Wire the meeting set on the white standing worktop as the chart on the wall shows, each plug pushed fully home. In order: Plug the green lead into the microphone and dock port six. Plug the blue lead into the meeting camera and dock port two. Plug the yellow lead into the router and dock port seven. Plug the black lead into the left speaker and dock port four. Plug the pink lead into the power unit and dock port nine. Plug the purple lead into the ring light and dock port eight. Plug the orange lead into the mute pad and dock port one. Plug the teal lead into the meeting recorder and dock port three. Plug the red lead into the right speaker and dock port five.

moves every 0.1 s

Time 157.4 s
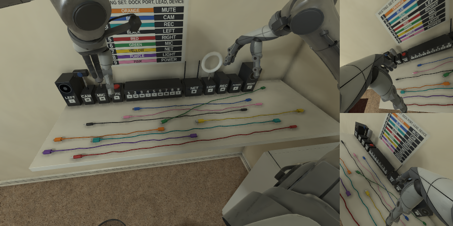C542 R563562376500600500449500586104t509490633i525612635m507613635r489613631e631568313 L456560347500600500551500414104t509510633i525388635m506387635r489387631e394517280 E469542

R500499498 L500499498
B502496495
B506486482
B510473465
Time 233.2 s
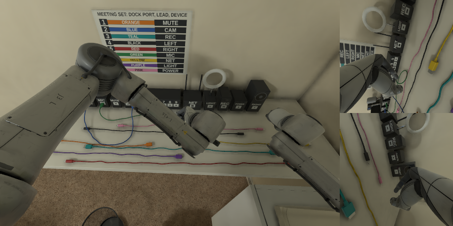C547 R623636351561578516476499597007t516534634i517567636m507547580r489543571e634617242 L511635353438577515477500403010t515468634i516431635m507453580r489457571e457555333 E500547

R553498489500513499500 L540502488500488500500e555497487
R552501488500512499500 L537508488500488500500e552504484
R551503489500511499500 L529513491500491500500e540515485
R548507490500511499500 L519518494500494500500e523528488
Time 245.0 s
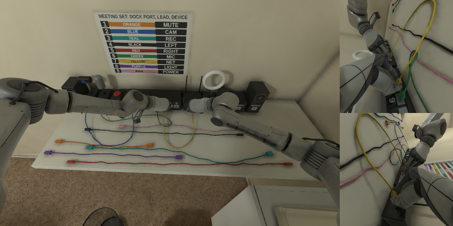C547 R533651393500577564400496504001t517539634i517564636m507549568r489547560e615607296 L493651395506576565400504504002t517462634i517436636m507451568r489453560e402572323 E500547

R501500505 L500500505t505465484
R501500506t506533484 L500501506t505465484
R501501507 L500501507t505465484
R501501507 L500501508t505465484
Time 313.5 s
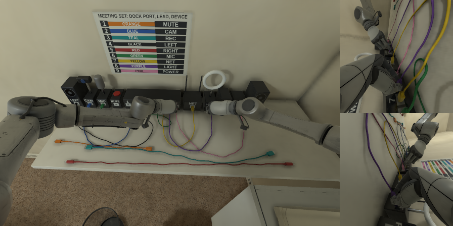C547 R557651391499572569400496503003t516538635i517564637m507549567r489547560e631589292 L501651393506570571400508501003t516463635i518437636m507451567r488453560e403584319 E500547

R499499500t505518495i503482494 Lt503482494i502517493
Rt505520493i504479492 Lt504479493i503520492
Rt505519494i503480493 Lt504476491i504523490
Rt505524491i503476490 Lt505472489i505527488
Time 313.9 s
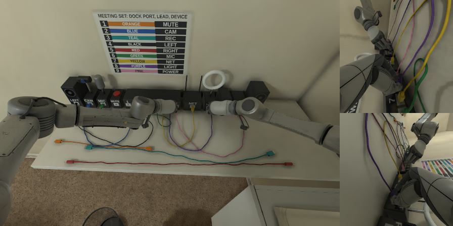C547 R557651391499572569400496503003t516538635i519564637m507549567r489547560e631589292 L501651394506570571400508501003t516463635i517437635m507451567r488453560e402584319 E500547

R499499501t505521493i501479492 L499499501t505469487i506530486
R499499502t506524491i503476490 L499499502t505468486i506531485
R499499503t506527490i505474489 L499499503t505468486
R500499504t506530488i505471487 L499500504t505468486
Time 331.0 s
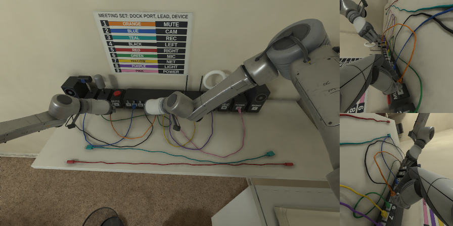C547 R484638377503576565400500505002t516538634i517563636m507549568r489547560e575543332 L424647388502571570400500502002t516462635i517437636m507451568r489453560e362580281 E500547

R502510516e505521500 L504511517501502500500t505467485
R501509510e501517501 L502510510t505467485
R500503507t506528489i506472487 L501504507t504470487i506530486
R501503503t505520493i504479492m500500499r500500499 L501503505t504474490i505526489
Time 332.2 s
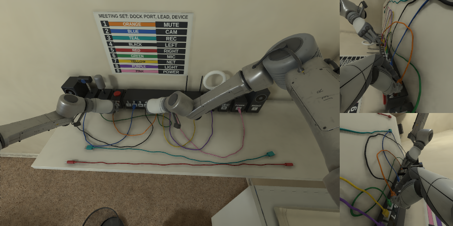C547 R484642382502576565400500504003t516537634i517564636m507548568r489547560e577550333 L425651394502570571400500503004t516464635i518437636m507451567r489453560e367586286 E500547

Rt505515495 L501498500499496493500
Rt505515495 L501498501499494491500
Rt505515495 L501498501500494492500
Rt505515495 L502498501500496495500
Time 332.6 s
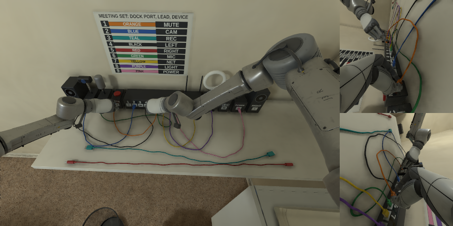C547 R485642382502576565400500504003t516537634i517564636m507548568r489547560e577550333 L425651394505571570401512495004t516464635i518437636m507451567r489453560e368590284 E500547

Rt505515495 L502498502
Rt505515495 L502498503
Rt505515495 L502499502
Rt505515495 L501499502
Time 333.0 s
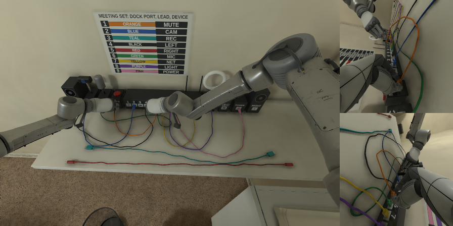C547 R485642382502576565400500504003t516537634i517564636m507548568r489547560e577550333 L425651396505571570401513495003t516464635i518437636m507451567r489453560e368591284 E500547

Rt505515495 Lt505481494i502517494m500500501
Rt505515495 Lt505480493i502518493
Rt505515495 Lt505477492i503521492
Rt505515495 Lt505474491i504524490
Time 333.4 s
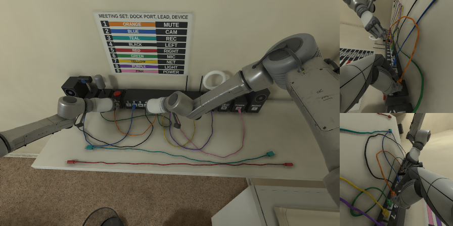C547 R484642382502576565400500504003t516537634i517564636m507548568r489547560e576550333 L425651396505571570401513495003t516463635i517437636m507451568r489453560e369591285 E500547

Rt505515495 Lt505471489i505527488
Rt506515495 L501499500t506469487i503531485
Rt506515495 Lt506472488i500530485
Rt506515495 Lt506471488i503530486
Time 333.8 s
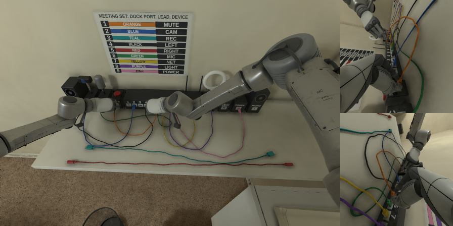C547 R484642382502576565400500504003t516538634i517564636m507548568r489547560e576550333 L425651396505571570401513495003t516463635i517437636m507451568r489453560e369591285 E500547

Rt506515495 Lt507468487i505531485
Rt506515495 Lt507466485i507532484
Rt506515495
Rt506515495 L500499500
Rt506515495
Rt506515495 L499499502
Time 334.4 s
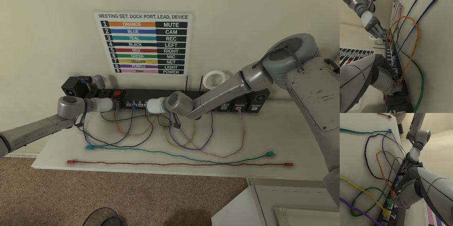C547 R484642382502576565400500504003t516538634i517564636m507548568r489547560e576550333 L425651396505571570401513495002t516462635i517437636m507451568r489453560e369591285 E500547

Rt506515495 L500499503
Rt506515495 L500499504
Rt506515495 L500499505
Rt506515495 L500499506
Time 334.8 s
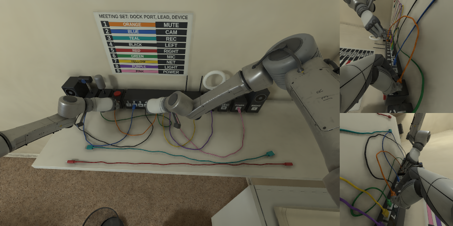C547 R484642383502576565400500504003t516538634i517564636m507548568r489547560e576550334 L425651397506571570401513495002t516462635i517437636m507451568r489453560e369592286 E500547

Rt506515495 L499500507
Rt506515495 L499500507
Rt506515495 L499500508
Rt506515495 L499500509t504466485
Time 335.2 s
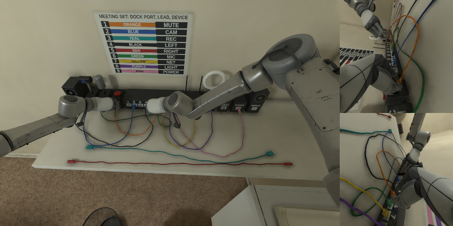C547 R484642383502576565400500504003t516538634i517564636m507548568r489547560e576550334 L425651398506571570401513495002t516462635i517437636m507451568r489453560e370592287 E500547

Rt506515495 L498500509t504466485
Rt506515495 L498500510t504466485
Rt506515495 L498500511t504467485
Rt506515495 L498500512t504467485
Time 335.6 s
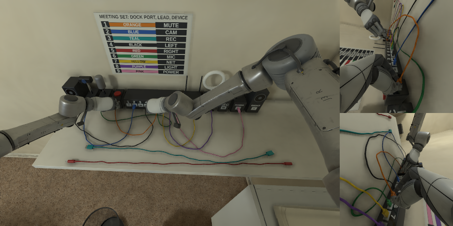C547 R484641383502576565400500504003t516538634i517564636m507548568r489547560e576550335 L425651399506571570401513495002t517461635i517436636m507451568r489453560e370592288 E500547

Rt506515495 L498500512t504467485
Rt506515495 L499501507t504467486i507534484
Rt507515495 L500500501t504467485
R501498498500499500500t507515495 Lt504467485
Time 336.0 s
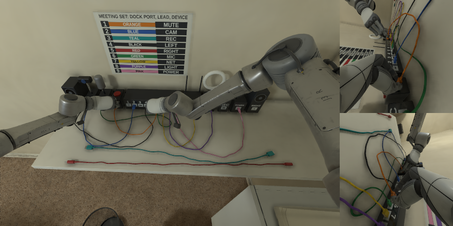C547 R484642383502576565400500504003t516538634i517564636m507548568r489547560e576550334 L424651400506571570401513495002t517461635i517436636m507451568r489453560e371592288 E500547

Rt507515495 Lt504467485
Rt507515495 Lt504467485
Rt507515495 Lt504467485
Rt507515495 L500500502t502479493i504521492
Rt507515495 L500500501t500496499i500504499
Rt507515495 Lt500501500i499500500
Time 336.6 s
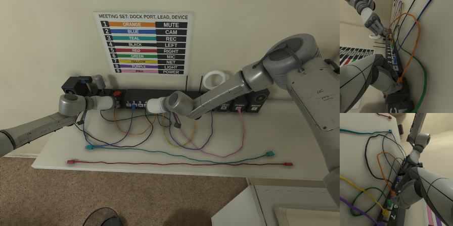C547 R484642382502576565400500503003t516538634i517564636m507548568r489547560e577550333 L425651400506571570401513495003t516462635i518436636m507451568r489453560e371592288 E500547

Rt507515495 L501499500i499499500
Rt507515495 L501497499t500501500
Rt507515495 L501494497i500500499
R497499499t507515495 L501490492t499503499i499497499
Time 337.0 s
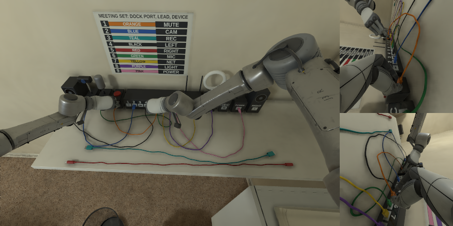C547 R484642382502576565400500503003t516538634i517564636m507548568r489547560e577550333 L425650399505571570401513495006t516464635i517434636m507451568r489453560e370591287 E500547

R488500498501500500500t507515495 L500486484t499506499i499494499m500500503r500502504
R475500498502500500500t507515495 L494485476500501500500t499505499i499496499m500502507r500503507
R462501498503500500500t507515495 L480483472499502501500t500502500i500499500m500504507r500503507
R453502498503500500500t507516495i502482494e452507504 L466484474498502503500m500501507r500501506
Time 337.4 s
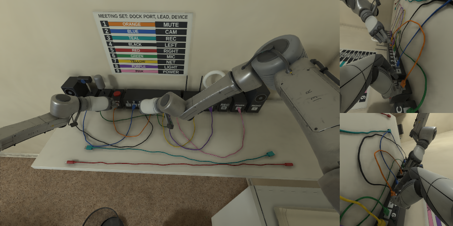C547 R477642382502575566400500503003t516538634i517564636m507548568r489547560e567551334 L423646392505571570401512495012t515469634i516429635m507452573r489456565e363585280 E500547

R449503498504500500500t508519493i503479492 L454489484498503504500r500500504
R449504501504500500500t508523492i504476491 L448494493497504504500m499499504r500500503
R452507507503500500500t508525490i505473489 L446497498497504504500i500501500
R459511512503500500500t508528489i506470487 L450497499497503505500m500500502
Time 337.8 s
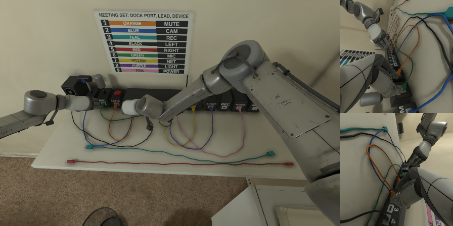C547 R454644384503572569400500504002t517538634i517564636m507548568r489547560e548555334 L401641387505574567400506500011t515469634i516430636m507453579r489457571e359578275 E500547

R470512515t509531487i507468485 L457498498497503504500
R481511515t508531487 L466497498497502503500
R489508512t508531487 L477498498498501503500
R494506509t508531486 L485498499
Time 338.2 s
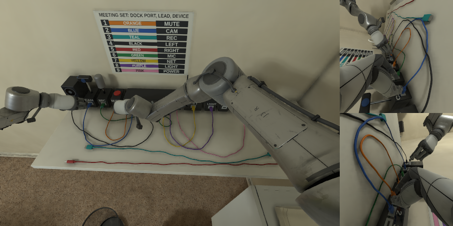C547 R444649390503571570400500504002t517538634i517564636m507548568r489547560e538563331 L386641386503576565400502503011t515469634i516430636m507453580r489457571e358576275 E500547

R497504507t508529488i506469486 L490498499499501502500
R498503504t507521492i504477491m500500499r500500499 L493498499
Rt507514495i503484494
Rt507514495
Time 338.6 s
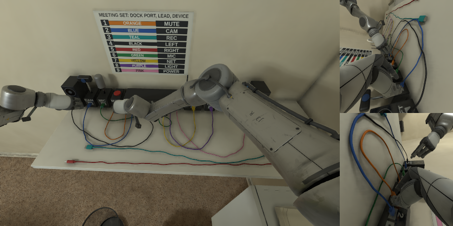C547 R443651392503571570400500504002t516538634i517564636m507549567r489547560e536567330 L382641386503577564400500504011t515469634i516430636m507453580r489457571e358575276 E500547

Rt507515495
Rt507515495
Rt507515495m500500501r500500501
Rt507515495
R501499500500500501500t507515495
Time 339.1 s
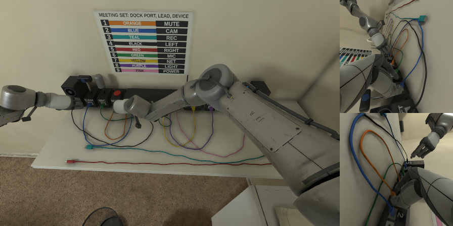C547 R443650392502571571400500504003t516537634i517564636m507548568r489547560e536567330 L382641386503577564400500504011t515469634i516430636m507453580r489457571e358575276 E500547

R501499502500499504500t507515495
R502499504500499505500t507515495
R503499505500499503500t507516495i502483494
R502499503t508515495
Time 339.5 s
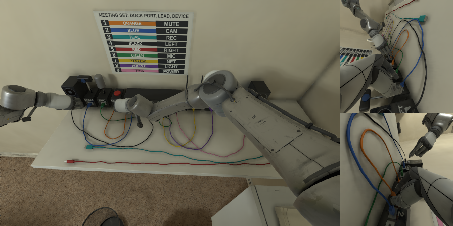C547 R442651394498571570400495502003t516537634i517564636m507548568r489547560e539571329 L382641386503577564400500504011t515469634i516430636m507453580r489457571e358575276 E500547

R501498503t507515495i502484494
R501499501t508515496
R501499501t508515496
Rt508515496
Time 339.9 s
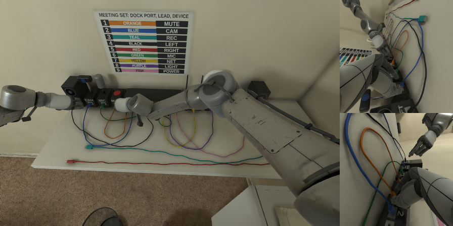C547 R443651396498571570400495502003t516537634i517564636m507548568r489547560e539572330 L382641386503577564400500504011t515469634i516430636m507453580r489457571e358575276 E500547

Rt508517494i503483494
Rt508520493i504480493
Rt508523491i504477491
Rt508525490i504473488
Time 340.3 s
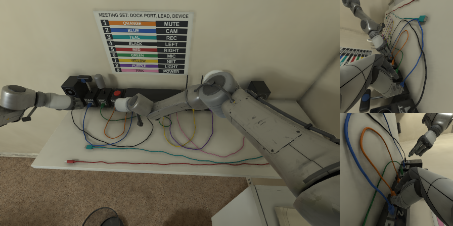C547 R443651396498571570400495502002t517538634i518564636m507549568r489547560e539572329 L382641386503577564400500504011t515469634i516430636m507453580r489457571e358575276 E500547

Rt508528488i505470486
Rt509530487i507468485
Rt509530487
Rt509530487
Rt509530487
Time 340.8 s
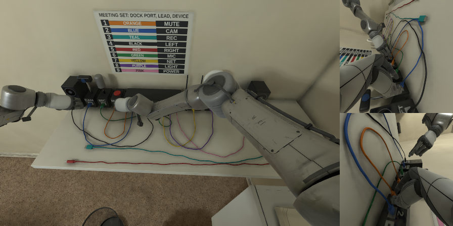C547 R443651396498571570400495502002t517538634i517564636m507549568r489547560e539572329 L382641386503577564400500504011t515469634i516430636m507453580r489457571e358575276 E500547

R501498501t509530487
R501499503t509530487
R502499503t509530487
R502499504t509530487
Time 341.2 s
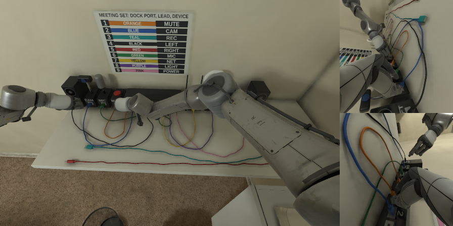C547 R442650396498571570400495502002t517538634i517564636m507549568r489547560e539573330 L382641387503577564400500504011t515469634i516430636m507453580r489457571e358575277 E500547

R502499505t509530487
R503499506t509530487
R503499507t509530487
R503500508t509530487
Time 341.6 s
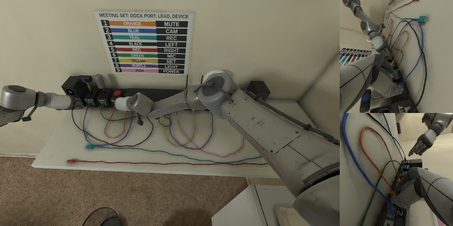C547 R442650397498571570400495502002t517538634i517564636m507549568r489547560e538573330 L382641387503577564400500504011t515469634i516430636m507453580r489457571e358576277 E500547

R503500508t509530487
R503500509t509530487
R504499509t509530487
R504500508t509530487
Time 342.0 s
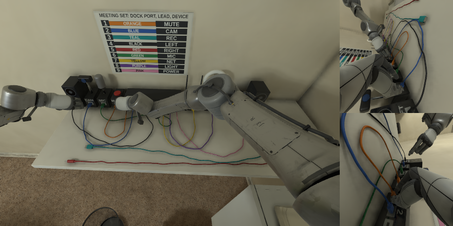C547 R443650399498571570400495502001t517538634i517564636m507549568r489547560e538574330 L382641387503577564400500504011t515469634i516430636m507453580r489457571e358576277 E500547

R504500509t509530487
R504500509t503530487i506467484
R503500508t503530487
R503500507t503530487
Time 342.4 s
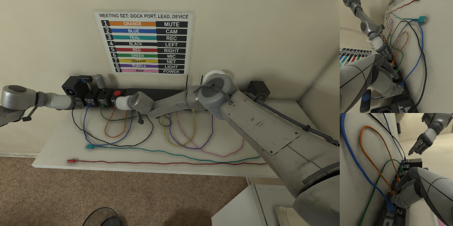C547 R443650399498571570400495502002t517538634i518564636m507549568r489547560e538574330 L382641387503577564400500504011t515469634i516430636m507453580r489457571e359576278 E500547

Rt503530487
Rt503530487i505467484
Rt503530487
Rt503530487
R503501506t502522492i503476490 L501499499t500501500i500499500
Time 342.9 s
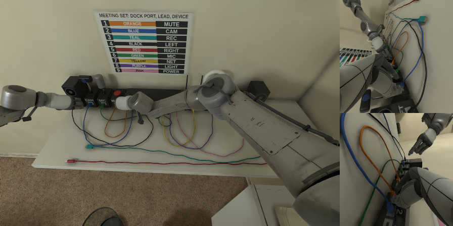C547 R443650399498571570400495502002t517538634i518564636m507549568r489547560e538574330 L382641387503577564400500504011t515469634i516430636m507453580r489457571e359576278 E500547

R502500505t501507498i501493498 L503499497500498500500
R502500502t500499500i497500500 L504499495500495500500
R501500497i492501500 L506498493500493500500
R501498497t500499500i498501500 L507496490500492500500
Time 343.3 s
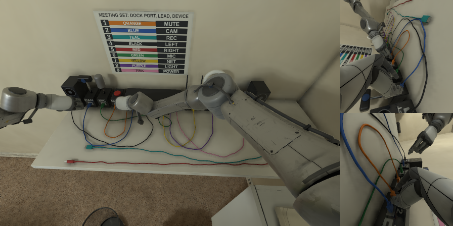C547 R443650398498571570400495502004t516536634i519566637m507549568r489547560e539573329 L384641384498577564400500497012t515470634i517430636m507453580r489457571e357574273 E500547

R501495496i499500499e495493500 L509495487501490500500
R501490494t500497500i499503499e497488501 L509495485501489500500
R501484488 L510495485501489500500
R503479481m500500502r500499502 L510496486500488500500
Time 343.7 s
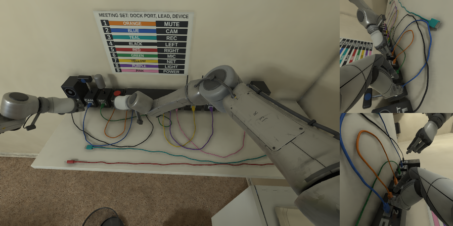C547 R443647396498571570400495502008t516534634i518568636m507549568r489547560e539568330 L386640380489577563401500483012t515470634i517430636m507453580r489457571e353570266 E500547

R510473474500502500500i499500500m500500504r500498505 L510496486500488500500
R519472469499504500500m500499504r500497507 L511496486500488500500
R533479471499507500500m499499507r500498507 L511496486500488500500
R546489476499510500500m499500505r500499505e526471505 L511495487500488500500
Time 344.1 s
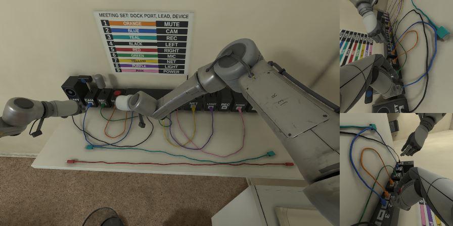C547 R452637384503571570401495509008t516533634i517568636m507547574r489543568e547553334 L390639374476577560407500463012t515470634i517430636m507453580r489457571e352562264 E500547

R553496480499511500500m500501504r500500503 L511496487500489500500
R554498482499512499500m500500502r500500502 L511496488500489500500
R554500482499512499500m500500502 L510497487500488500500
R554499482499512499500m500500502e528489499 L510496487500488500500
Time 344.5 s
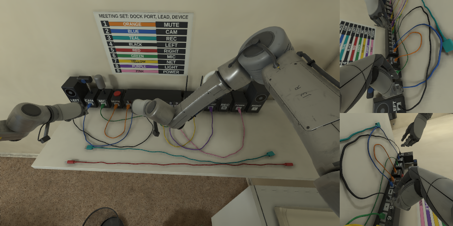C547 R474637376513572568403495525008t516533634i517568636m507548578r489543571e560547334 L393638369467577555414500448012t515470634i517430636m507453580r489457571e352551266 E500547

R553499482499512499500m500500502e528489498 L509497486500488500500e505480512
R553499482499512499500e528491497 L509497486500488500500e506485513
R553499482499512500500m500499501e530494496 L509496486500488500500e505490511
R554500482499512500500m500499501e530497495 L510498486500488501500
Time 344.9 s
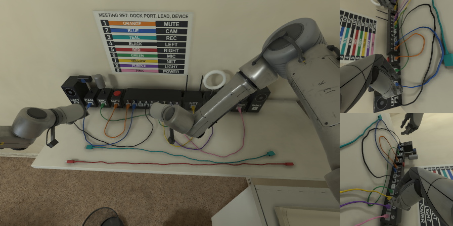C547 R493636370523573564408495538008t516533634i517568636m507547579r489543571e573542333 L396636364459577550423501436012t515470634i517430636m507453580r489457571e354543270 E500547

R554500483499512499500m500500501e531498494 L510498487500488501500
R554500483499512499500e540505492 L510499487500488501500
R554500483499512499500e545511489 L510498487500488500500
R555500482499512499500e545513486 L510498487500487500500
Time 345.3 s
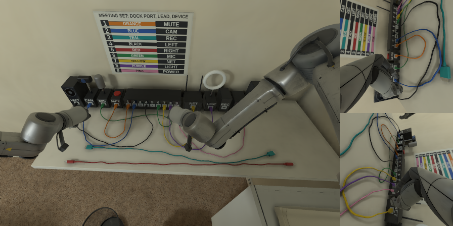C547 R518636362534574558416496555008t516533634i517568636m507547580r489543571e590544330 L399636358451577541437501422012t515470634i517430636m507453580r489457571e355543273 E500547

R555500482499511499500e547514482 L510498487500488501500
R554500482499511500500 L510498487500488501500
R554501482499512500500 L510499487500488501500
R554501483499512499500e541507476 L510499487500488500500
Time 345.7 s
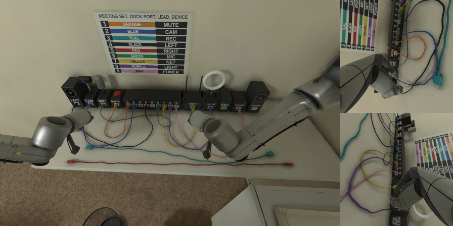C547 R540636355542575551426496567008t516533634i517568636m507547580r489543571e608548322 L402636353444577531452500412012t515470634i517430636m507453580r489457571e356545278 E500547

R554500488499512499500e541507472 L509499487500488500500
R554500492499512499500 L509500488500487501500
R554500496500512500500 L510499488500487501500
R555501498500512500500e530492472 L510500488500488501500
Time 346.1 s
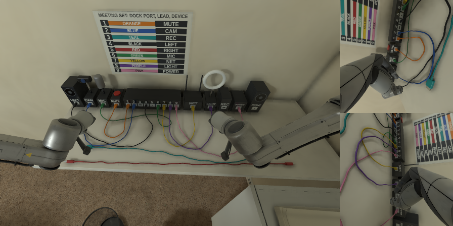C547 R562636352550576542438497578008t516533634i517568636m507547580r489543571e625549309 L405636348439577521468500405012t515470634i517430636m507453580r489457571e358548283 E500547

R554500497499511500500e531495467 L509500490500488500500
R553499494499511499500e533500463 L509501492500488500500
R554500491499511499500e530497463 L509504490500488501500
R554500489499512500500e524491466 L509508488500488501500
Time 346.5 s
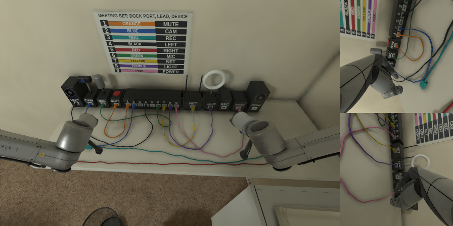C547 R585636350556576533451499587008t516533634i517568636m507547580r489543571e638547294 L408638343437577510485500401012t515470634i517430636m507453580r489457571e362553290 E500547

R553500486499512500500e521490466 L507513487500490500500
R552501483500511500500e518491466 L505517489500492500500
R550505479500511500500e518495465 L503518492500495501500
R545512474499510500500e516503466 L501516496500497501500
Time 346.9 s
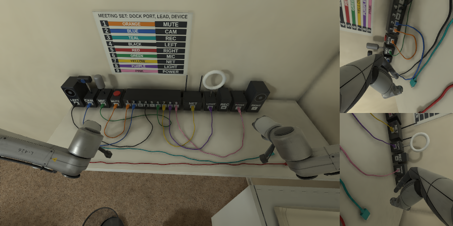C547 R606638342560577522466499594008t516533634i517568636m507547580r489543571e647544279 L410645340436576504495500400012t515470634i517430636m507453580r489457571e366560295 E500547

R531520472499507499500e511512477 L501513498500499500500
R517524473e505515489 L500511499
R506522480500501500500e501513499 L499508499
R501517488500501500500 L499507499
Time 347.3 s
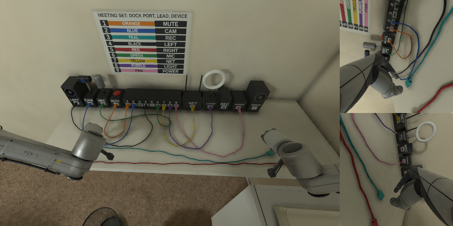C547 R613647333561577519470500595008t516533634i517568636m507547580r489543571e650548272 L410648340436576503495500400012t515470634i517430636m507453580r489457571e367563296 E500547

R499512495 L499505499
R498508497 L500504499
R499503499 L500501499
hold
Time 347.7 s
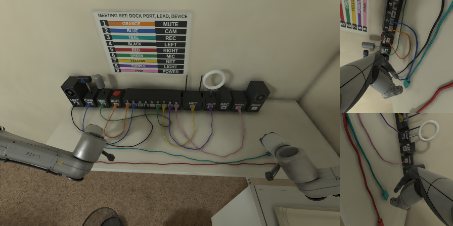C547 R613650332561577519471500596008t516533634i517568636m507547580r489543571e649551274 L410650340436577503495500400012t515470634i517430636m507453580r489457571e367565296 E500547

hold
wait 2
L499500499
R499499499 L498500499
R498499499
